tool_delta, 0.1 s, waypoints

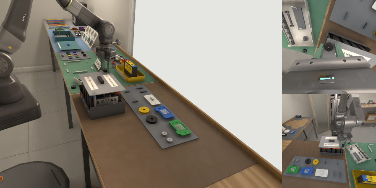R -164 434 1053, 0 100 0, 79 0 -61, 37. Base. Camera 1433, 4 48 88, 100 -8 0

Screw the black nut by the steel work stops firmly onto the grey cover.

R500499499500500402500 B501500500
